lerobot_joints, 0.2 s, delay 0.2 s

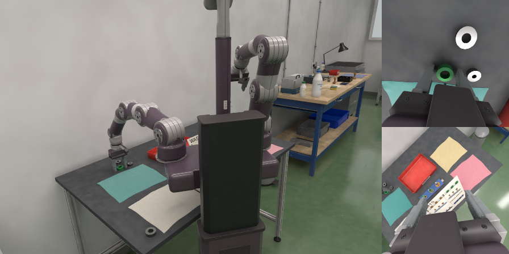R joints 1 -19 -12 134 1 44 -1, 350 -188 468, 54 0 -84, 0 -100 0, 94. L joints 30 75 6 55 0 44 -3, 519 452 14, 0 -1 -100, 45 -89 1, 54. Torso joints 806. Base. Camera -941 287 761, 92 -17 -34, -20 -98 -4
{"right_j1.pos": 0.5, "right_j2.pos": -18.9, "right_j3.pos": -11.8, "right_j4.pos": 133.7, "right_j5.pos": 0.7, "right_j6.pos": 44.4, "right_j7.pos": -0.7, "right_grip.pos": 100, "left_j1.pos": 29.9, "left_j2.pos": 74.9, "left_j3.pos": 6.5, "left_j4.pos": 54.8, "left_j5.pos": 0.4, "left_j6.pos": 43.8, "left_j7.pos": -3.4, "left_grip.pos": 57, "t1.pos": 806.2, "forward.pos": 0.0, "left.pos": 0.0, "turn_left.pos": 0.0}

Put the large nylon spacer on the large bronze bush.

{"right_j1.pos": 0.5, "right_j2.pos": -18.9, "right_j3.pos": -11.8, "right_j4.pos": 133.7, "right_j5.pos": 0.7, "right_j6.pos": 44.4, "right_j7.pos": -0.7, "right_grip.pos": 100, "left_j1.pos": 29.9, "left_j2.pos": 75.1, "left_j3.pos": 6.4, "left_j4.pos": 54.6, "left_j5.pos": 0.4, "left_j6.pos": 44.0, "left_j7.pos": -3.4, "left_grip.pos": 47, "t1.pos": 806.2, "forward.pos": 0.0, "left.pos": 0.0, "turn_left.pos": 0.0}
